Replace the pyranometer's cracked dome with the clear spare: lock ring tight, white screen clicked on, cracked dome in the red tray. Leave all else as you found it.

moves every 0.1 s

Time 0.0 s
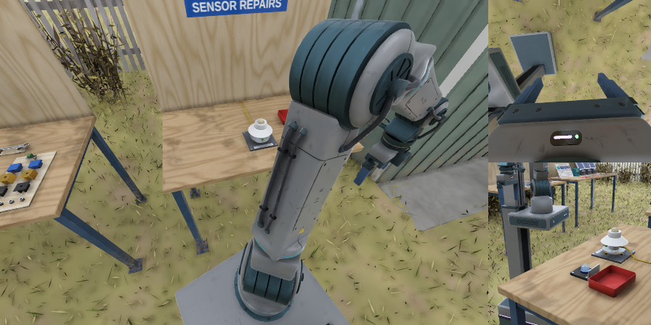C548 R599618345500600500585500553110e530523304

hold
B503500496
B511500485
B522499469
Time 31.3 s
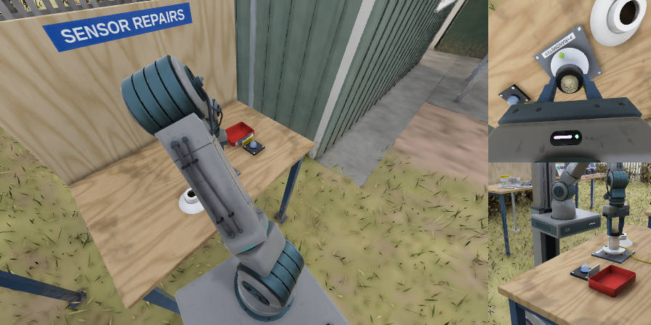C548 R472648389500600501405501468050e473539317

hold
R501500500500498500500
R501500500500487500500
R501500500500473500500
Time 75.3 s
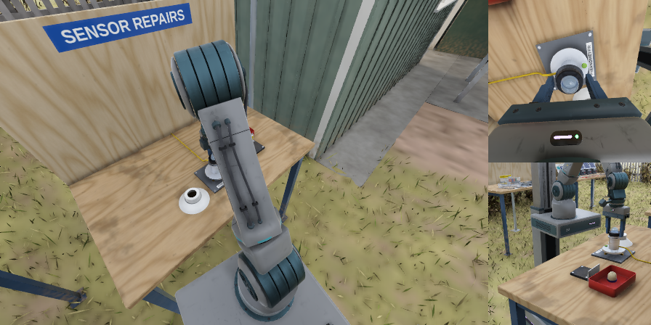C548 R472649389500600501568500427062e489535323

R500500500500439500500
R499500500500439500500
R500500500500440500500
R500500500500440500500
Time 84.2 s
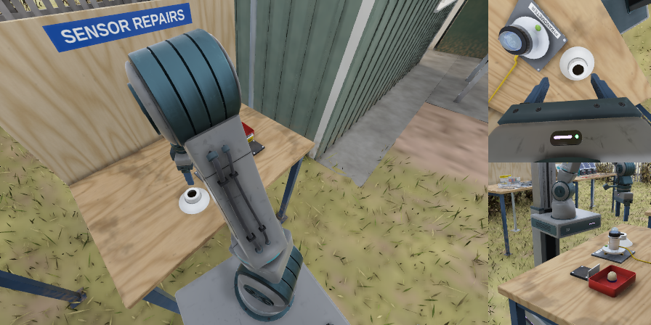C548 R455639361500600500517500401083e487526300

R489526480500462500500
R492531486500470500500
R495532491500480500500
R498527496499490500500
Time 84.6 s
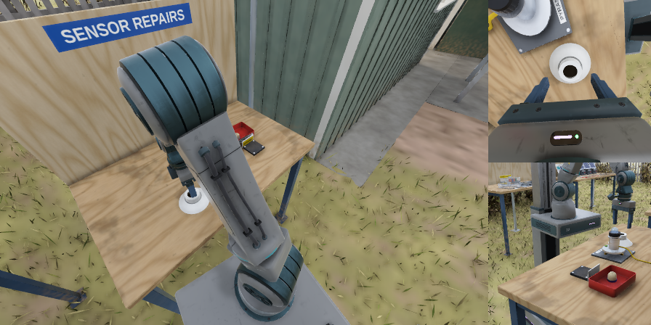C548 R452650356501600501550500413083e483528303

R500519498
R501510500
hold
R500500500
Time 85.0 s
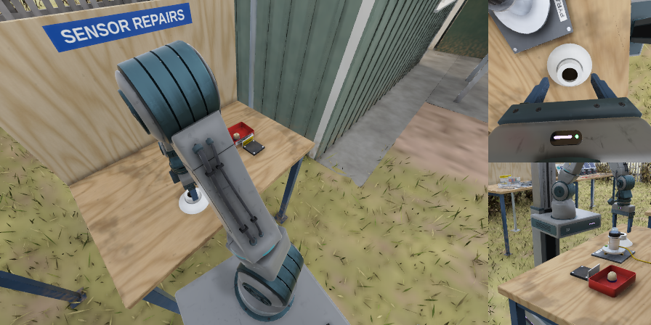C548 R452655355501600500553499415083e480530305

hold
hold
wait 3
R500510500501500500494
R500519500501501500493
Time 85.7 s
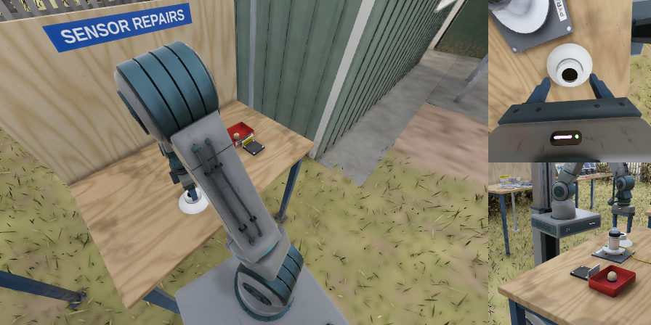C548 R452657355501600501553500415076e480531306

R500523500
R500520500500500501500
R501516500
R501513500
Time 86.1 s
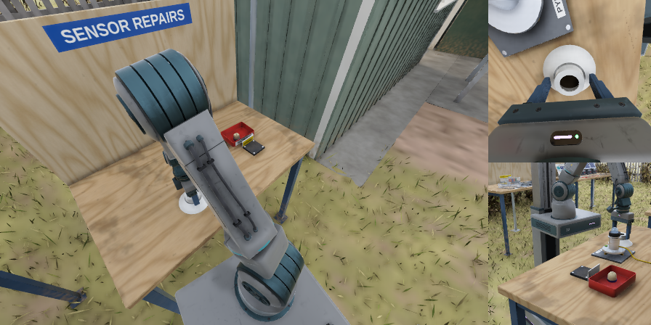C548 R452665355500600501552501415076e476534310

hold
hold
hold
R500500500500500500467
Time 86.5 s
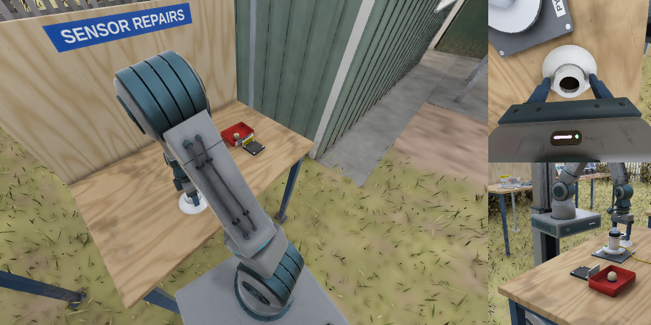C548 R452666355500600501552501415076e475535311

hold
hold
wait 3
R500490500
R500478500500499500500
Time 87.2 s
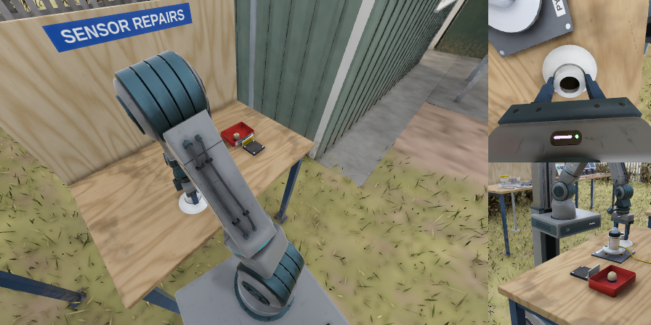C548 R452666355500600501552501415058e476534310

R500464500500491500500
R500457500500482500500
R500455501500472500500
R501457501500465499500
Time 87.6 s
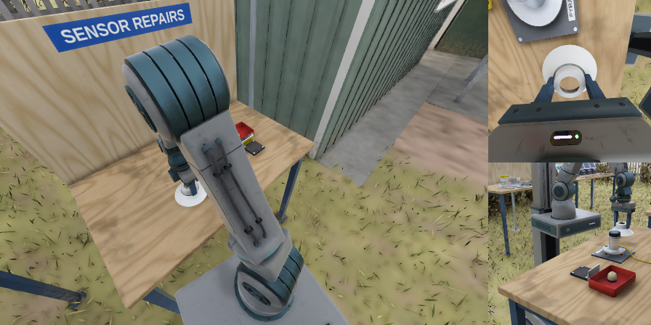C548 R452649355500600501570501428058e485528303

R502459503500461499500
R504461507500460500500
R509466514500460500500
R513471522500460500500
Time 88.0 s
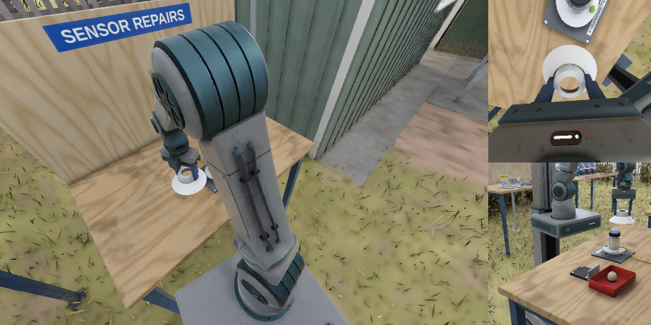C548 R454634358500600501597500475058e495524299

R517481529499460500500
R520489533499460500500
R521495535500460500500
R521497536501460500500
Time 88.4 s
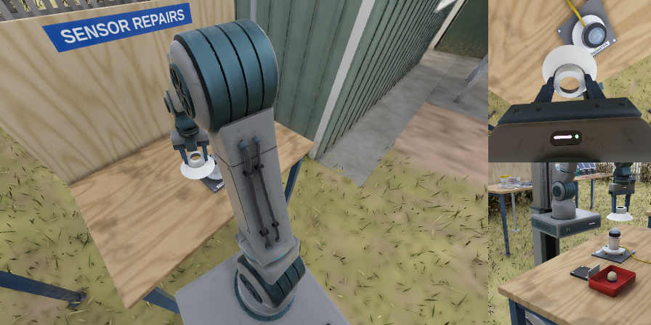C548 R461628370500600500596500530058e497524304

R521498536501460500500
R521500535500461500500
R520509533500467500500
R518518529500474500500
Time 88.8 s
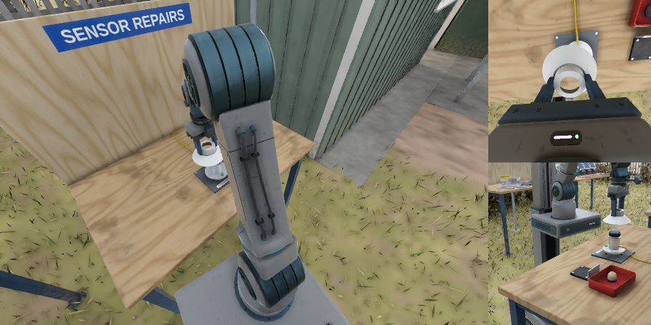C548 R469628384500600500568500573058e498527313

R511527519501485500500
R505530509
R501527501
R500519500
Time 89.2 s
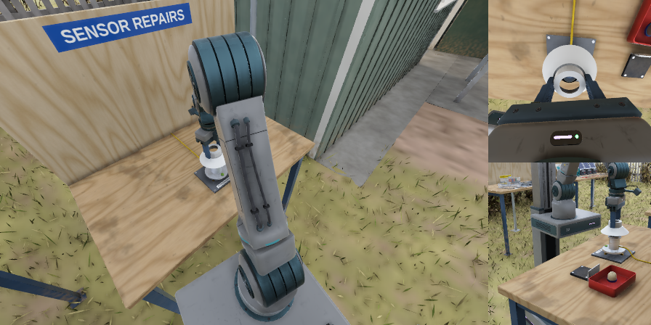C548 R472640389500600501558499581058e496531321

R500510500500500500500
hold
hold
hold
hold
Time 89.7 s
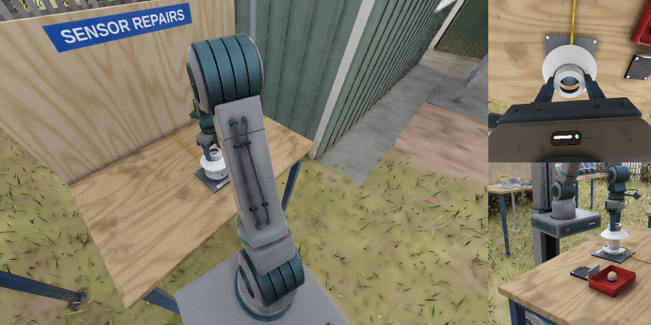C548 R472642389500600501558499582058e495532322

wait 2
R500502500
R500504500500501500500
R500506500500505500500
R500506501500509500500
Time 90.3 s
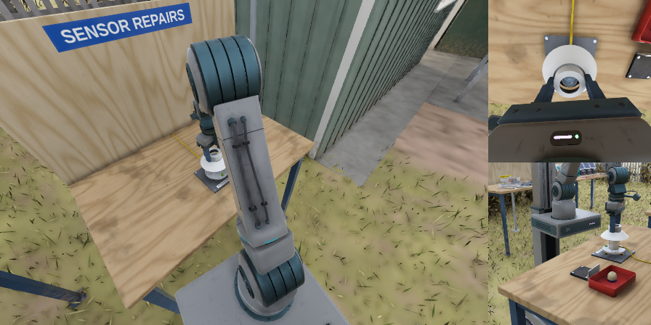C548 R472644389500600501561499579058e495532322

R500507500500513500500
R500507500500514500500
R500507499500514500500
R500506500500512500500
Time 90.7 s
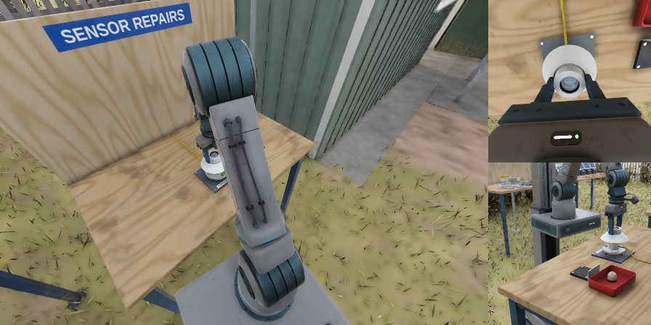C548 R472647389500600501575500566058e493533323

R500504500500508500500
hold
hold
hold
R500503500500505500500
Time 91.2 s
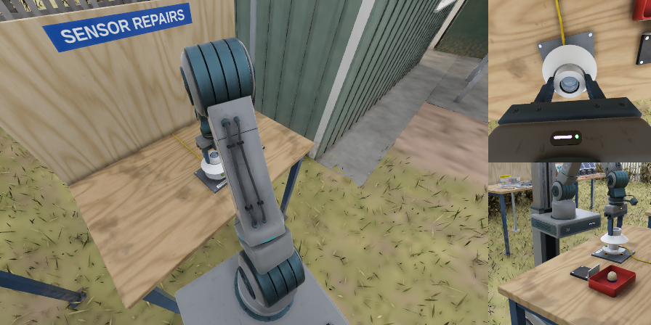C548 R472647389500600501578500562058e492534324

R500508500500509500500
R500511500500507500500
R500512500500503500500
R501512500
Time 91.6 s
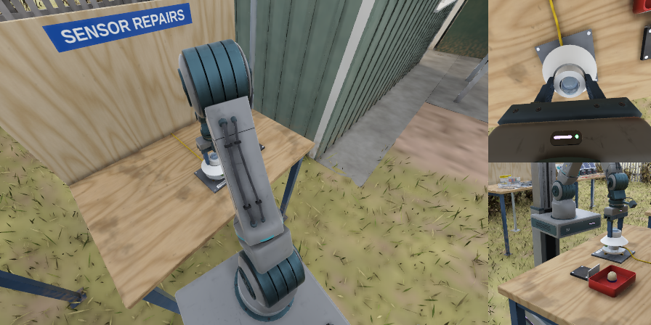C548 R472650389500600501583500556058e491535325

R500516500
R500517500
R500518500
R500512500
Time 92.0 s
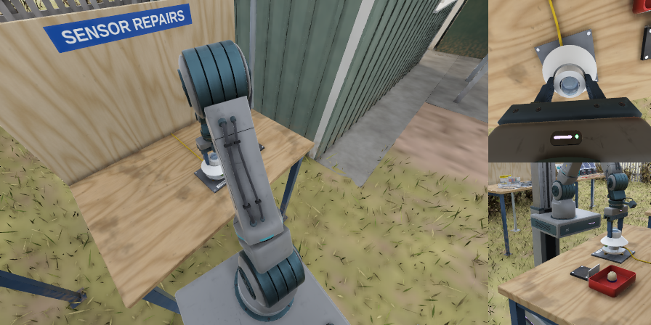C548 R471650390500600501583499556058e491535326

R501507500
R500502500
R500499500
R500498500
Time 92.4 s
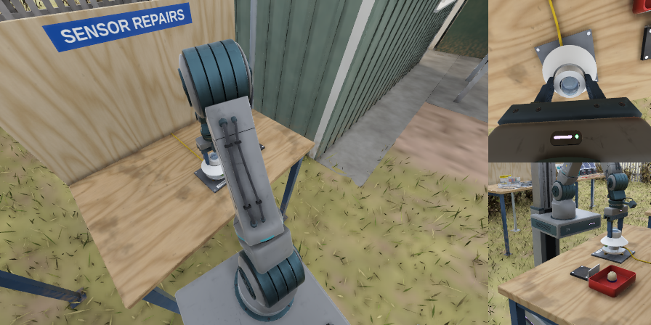C548 R472650389500600501583499556058e491535324

hold
hold
R501498500500500499527
hold
hold
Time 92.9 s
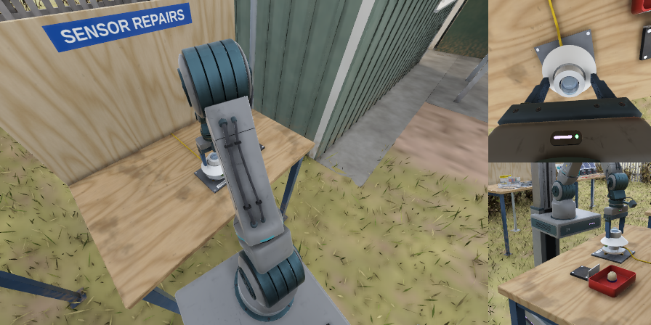C548 R472650389500600502583499556082e491534324

R500500500499500500500
hold
hold
R500491500
